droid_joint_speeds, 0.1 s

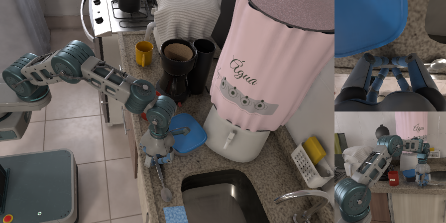R joints 4 32 47 62 0 71 95, 629 -306 921, 0 0 -100, -65 -76 0, 19, tips 0 -18 157, 19 0 156, 0 19 156, -19 0 156. Torso joints 581. Camera 476 -796 1803, 21 60 -77, 97 -21 10

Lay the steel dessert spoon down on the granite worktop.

[0.00, 0.00, 0.00, 0.00, 0.00, 0.00, 0.00, 0.85, 0.000, -0.025, 0.002, 0.020, 0.000, 0.003, 0.000, 0.021, 0.003, -0.022, 0.000, 0.003, 0.000]
